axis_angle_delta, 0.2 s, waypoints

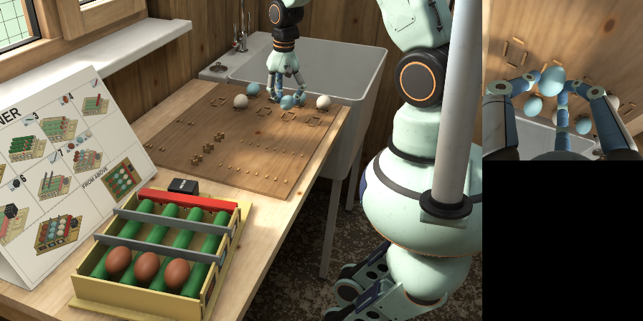R 378 -219 73, 0 0 -100, 100 0 0, 29, tips 0 -47 147, 9 5 147, -9 5 147. Base. Camera -12 955 650, 34 -77 -55, -91 -41 0

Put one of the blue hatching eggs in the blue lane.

position: 0.6 4.2 1.3; rotation: 0.39 -0.50 0.77 0.8; gripper: 1.4; thumb: 0.0 0.9 -0.1; index: -0.4 -0.5 -0.3; middle: 0.4 -0.5 -0.3
